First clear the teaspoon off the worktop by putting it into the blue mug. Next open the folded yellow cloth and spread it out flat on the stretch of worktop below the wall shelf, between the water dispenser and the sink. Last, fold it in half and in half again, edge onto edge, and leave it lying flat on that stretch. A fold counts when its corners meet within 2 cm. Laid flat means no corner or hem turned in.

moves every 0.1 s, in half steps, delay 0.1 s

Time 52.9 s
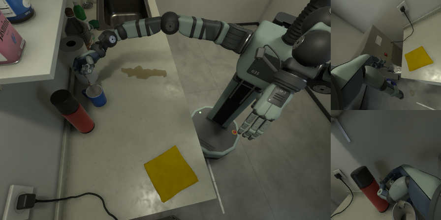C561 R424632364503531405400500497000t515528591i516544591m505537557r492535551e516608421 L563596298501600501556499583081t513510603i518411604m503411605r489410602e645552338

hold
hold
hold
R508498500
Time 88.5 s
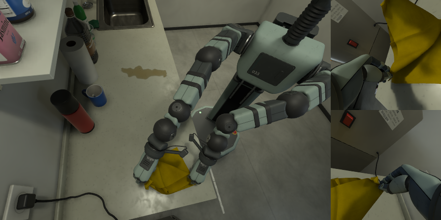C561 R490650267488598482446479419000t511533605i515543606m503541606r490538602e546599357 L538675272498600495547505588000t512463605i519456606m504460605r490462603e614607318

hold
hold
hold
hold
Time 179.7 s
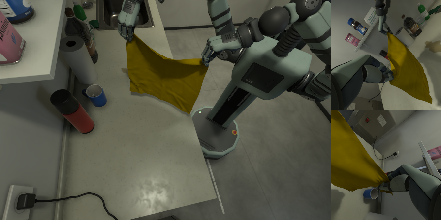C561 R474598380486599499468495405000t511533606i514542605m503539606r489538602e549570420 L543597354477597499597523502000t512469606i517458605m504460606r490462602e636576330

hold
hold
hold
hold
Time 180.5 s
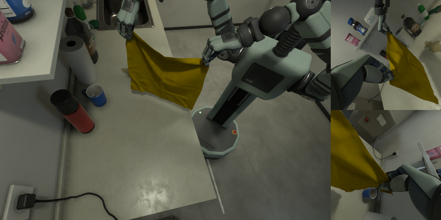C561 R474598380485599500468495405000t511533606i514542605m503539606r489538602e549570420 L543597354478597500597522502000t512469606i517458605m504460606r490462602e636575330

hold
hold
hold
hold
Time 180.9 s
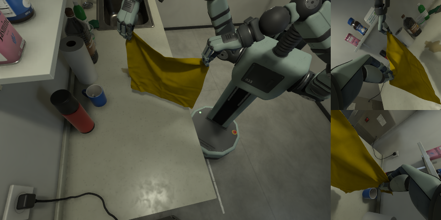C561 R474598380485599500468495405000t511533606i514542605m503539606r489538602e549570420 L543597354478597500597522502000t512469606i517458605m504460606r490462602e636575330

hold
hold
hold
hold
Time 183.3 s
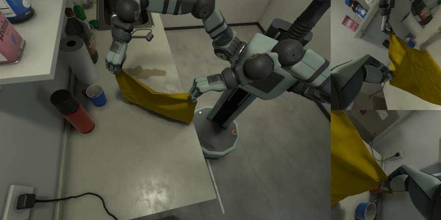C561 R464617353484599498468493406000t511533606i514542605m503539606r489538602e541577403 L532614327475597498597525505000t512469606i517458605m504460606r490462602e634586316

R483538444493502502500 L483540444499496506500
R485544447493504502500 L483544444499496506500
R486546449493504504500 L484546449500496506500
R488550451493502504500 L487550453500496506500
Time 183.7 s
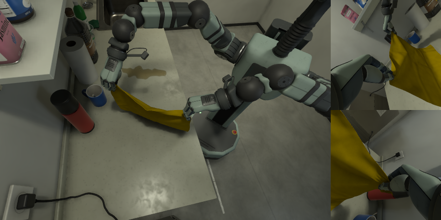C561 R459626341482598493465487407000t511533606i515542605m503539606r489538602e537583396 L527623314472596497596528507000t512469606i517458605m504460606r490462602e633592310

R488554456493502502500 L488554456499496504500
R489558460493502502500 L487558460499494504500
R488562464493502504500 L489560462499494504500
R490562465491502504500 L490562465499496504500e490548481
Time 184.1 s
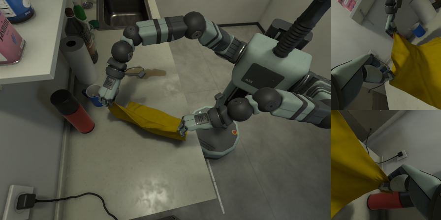C561 R456637332481598490464483408000t511533606i515542605m503539606r489538602e534589390 L524633306469595496594531511000t512469606i517458605m504460606r490462602e632600306

R492560465491502502500 L492562465499496504500e490550483
R496558476 L496560474500496502500
R500552492498500500500 L501552490500498498500
R510534519501498496500 L508534518501500494500
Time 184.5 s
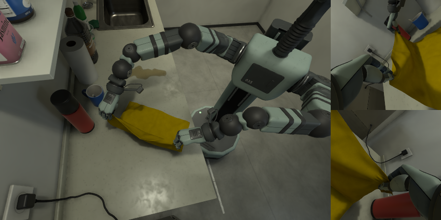C561 R453650325479597485464478410000t511533606i515541605m503539606r489538602e531597385 L521647298468594495594533513000t512469606i517458605m504460606r490462602e631609302

R518518542506494493500 L516520543501504488500
R522510553508494492500e495498511 L522512553501506486500
R524512553509494490500 L524514553502506484500
R521516549509494490500 L520518550502506484500
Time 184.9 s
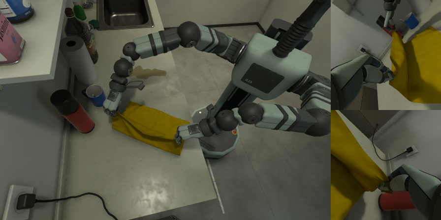C561 R456657333484598488466484408000t511533606i515541605m503539606r489538602e531597387 L524653307476597496596524511000t512469606i517458605m504460606r490462602e630609303

R519520546510492492500 L519522548501506486500
R518524544507494496500 L517528546501506488500
R517526537505496497500 L518534544502504490500
R518528535504496499500 L519536540502504492500e489520501
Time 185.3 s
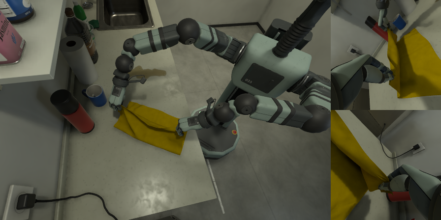C561 R459662343490599493469491405000t511533606i515542605m503539606r489538602e530595389 L528659317486599498599514507000t512469606i517458605m504460606r490462602e628608305

R516528533504496499500 L517538537500504492500
R514530533506498500500 L517538539501506490500
R514530533505498497500 L517538539501506490500
R514528533504496499500 L515536537500504492500
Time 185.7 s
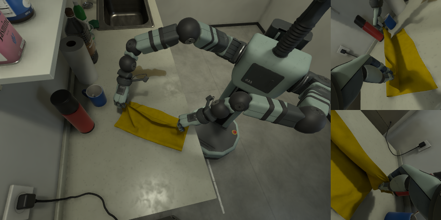C561 R462669350491600497471494404000t511533606i514542605m503539606r489538602e530595389 L531667325493600499600507504000t512469606i517458605m504460606r490462602e626611306

R514524528504496499500 L513530530501502494500
R510514517 L510518519501502496500
hold
L504498501
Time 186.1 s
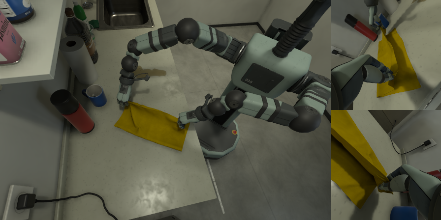C561 R464673354492600499473497404000t511533606i514542605m503539606r489538602e530595390 L533673330497600499600503502000t512469606i517458605m504460606r490462602e624613307

hold
hold
hold
hold
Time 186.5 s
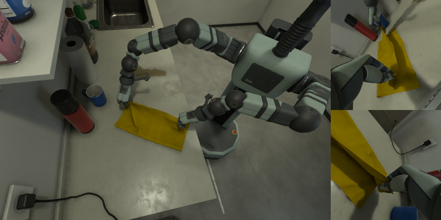C561 R464673354492600499473497404000t511533606i514542605m503539606r489538602e530595390 L533673330497600500600503502000t512469606i517458605m504460606r490462602e624613307

hold
hold
hold
R510508511494502499500 L514510512
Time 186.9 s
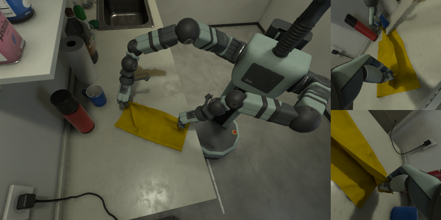C561 R464673354492600499473497404000t511533606i514542605m503539606r489538602e530595390 L533673330497600500600503502000t512469606i517458605m504460606r490462602e624613307

R516520518490504498500 L521522522
R517524523490506499500 L525528525
R515522520490506499500 L521528522
R513522516492504498500 L516526517
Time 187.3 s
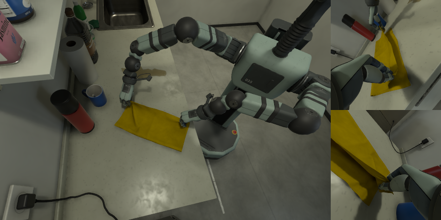C561 R466677357493600494470492405000t511533606i514542605m503539606r489538602e529595391 L536677334497600499600503502000t512469606i517458605m504460606r490462602e624614306

R508522510494502499500 L510524509502500499500e497520497
R505522505494502499500 L507522506e494522499
R503520503 L505520505500500498500e493516502
R505510503498500500500 Le493510504
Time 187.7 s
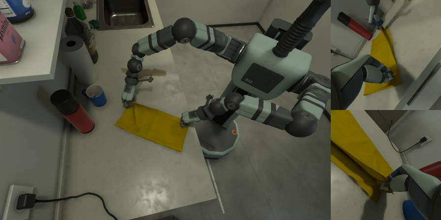C561 R467683359494599488468487406000t511533606i515542605m503539606r489538602e527598393 L538683336497600500600503502000t512469606i517458605m504460606r490462602e624618305

R503500503498500501500 L504502501
hold
hold
hold
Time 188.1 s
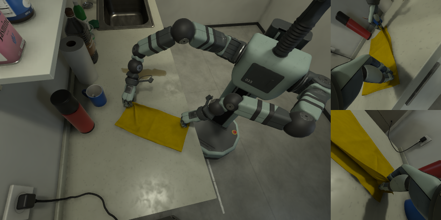C561 R467684360494599487468486406000t511533606i515542605m503539606r489538602e527599394 L538684336498600500600502502000t512469606i517458605m504460606r490462602e624619305

R503498503502500499500t503520493 L504498501
R505498505t502511496i502495498m500503499r499507501 L508498502t501490496i500502499m500499498r499494501
R506496508502500499500t501493499i502509501m500514500r499519502 L510496501t501503498i501489501m500490500r499486501
R506496508502502499500t501481499i502522501m500526501r500526500 L510496501t500513499i501483501m500483500r499481500
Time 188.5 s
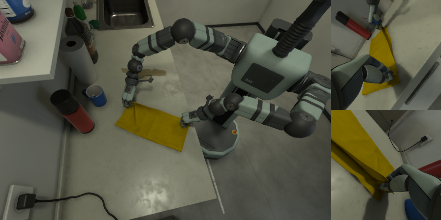C561 R468684360494599488468487406000t512532606i516541605m503541606r489542603e527598394 L539684336498600500600502502000t512469606i517458605m503459606r489459603e624619305

R506496508502502499500t501480499i502523501m500519500r501517499 L508496500t500515499i500484500m500481499r500487500
R506498508502500499500i501517499m500511499r502507498 L508498500t500511500i500489499m500489499r501493499
R506498508504500499500t500494499i501508498m500505499r501505499 L508498502i500495499m500495500r501494499
R506498508504500499500i500503499 L508498502
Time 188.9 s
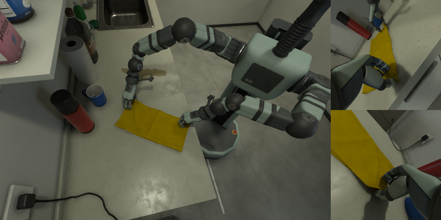C561 R468684362496599490467489406037t512513605i517564606m503563606r490562602e527598394 L540684336498600500600502502028t513481604i518440605m503440605r489443602e625619304

R506496508502500499500 L510496501m500499500r500497500
R504496509502500499500 L510496501
R504498509503502497500
R506498508 L506498501
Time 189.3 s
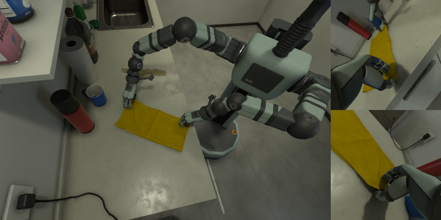C561 R469683364497600493467492406040t513513604i518565605m503566606r490566602e527597394 L542683336498600500600502502030t513482604i518439605m503439605r489439602e626618303

R506498508502500499500
R506496508504500499500
R507494512 L504494499
R508494517 L504490499
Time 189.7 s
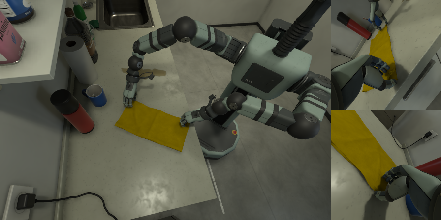C561 R470683365498600495466495406040t513513604i518565605m503566606r490566602e528596394 L542683336498600500600502502030t513482604i518439605m503439605r489439602e626618303

R509494521 L502484500
R511490523 L501476502
R509480521 L500468502
R509470515 L500464500
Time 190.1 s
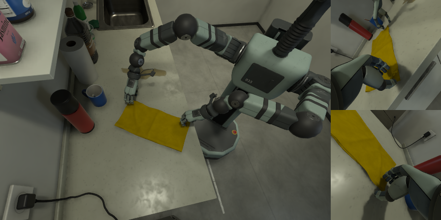C561 R471682369498600495466495406040t513513604i518565605m503566606r490566602e528595395 L542680336498600500600502502030t513482604i518439605m503439605r489439602e626616303

R506460508 L500466500
R503456503 L500472500
R504470501 L500482500
hold
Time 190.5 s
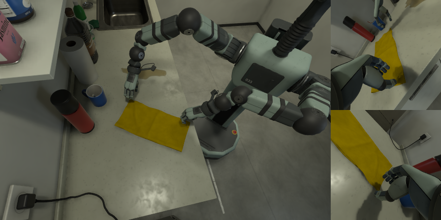C561 R472674371498600495466495406040t513513604i518565605m503566606r490566602e531590397 L541673336498600500600502502030t513482604i518439605m503439605r489439602e627612304

R502498500
hold
R509500498
R534502488502500500500 L508502502498500500500
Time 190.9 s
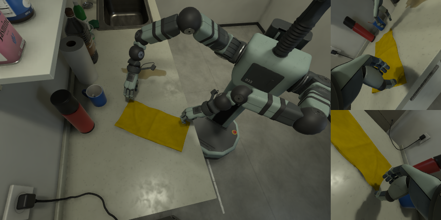C561 R471674371499600495466495406040t513513604i518565605m503566606r490566602e531589397 L541673336498600500600502502030t513482604i518439605m503439605r489439602e627612305

R562504474502500499500e530484454 L510506501499498498500
R586506462503498497500 L513508499499498498500
R598508457505498497500 L515510500499498498500
R602510454505498497500 L514510501497498497500
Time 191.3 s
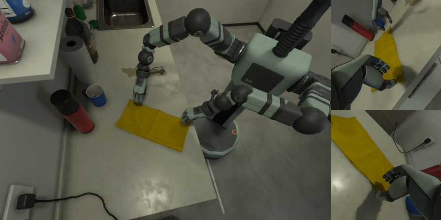C561 R485675365500600497467497406040t513513604i518565605m503566606r490566602e538586389 L542675336500600499600500503030t513482604i518439605m503439605r489439602e626612305

R602510456505498497500 L514510501497498495500
R600510457505498497500 L514512503497498495500
R595510460505500497500 L512512503499498498500
R576514470505500497500 L510516501499498498500
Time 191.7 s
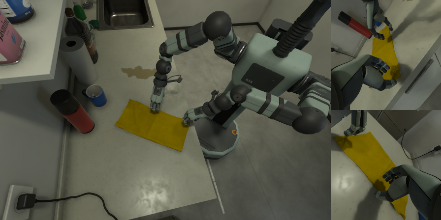C561 R506678355502600501468501405040t513513604i518565605m503566606r490566602e552581377 L545677336503600497600497504030t513482604i518439605m503439605r489439602e626612305

R548520481 L511520499
R525528490 L506526501e495522497
R509530498500500498500 L501528502e495528495
R502518500 L502520500e497516497
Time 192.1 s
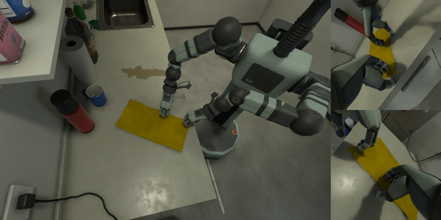C561 R515683351503600502467503405040t513513604i518565605m503566606r490566602e558581371 L546682336504600497600496505030t513482604i518439605m503439605r489439602e625614305

Le498506500
hold
hold
hold
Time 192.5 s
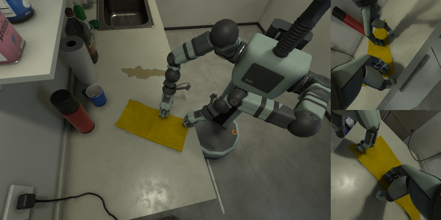C561 R515684351504600503468504405040t513513604i518565605m503566606r490566602e557583370 L546684336504600497600496505030t513482604i518439605m503439605r489439602e625616304

hold
R502500500
R504502501 L501502502
R504502501 L504504501
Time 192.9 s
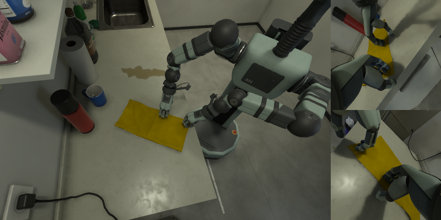C561 R515685351504600503468504405040t513513604i518565605m503566606r490566602e557583370 L546684336504600497600497505030t513482604i518439605m503439605r489439602e625616304

R504502501 L504504501
R502502500
R502502500 L506502500
R504504501 L513502499
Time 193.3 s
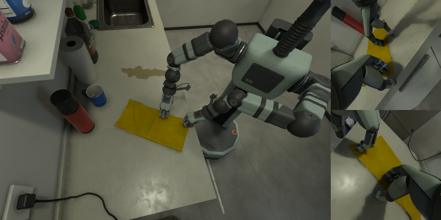C561 R515685351503600502468503405040t513513604i518565605m503565605r490566602e556583370 L546685336504600497600497505030t513482604i518439605m503439605r489439602e625617304

R504502501 L515502500
L515502500
L513502497
L515502498i500502500
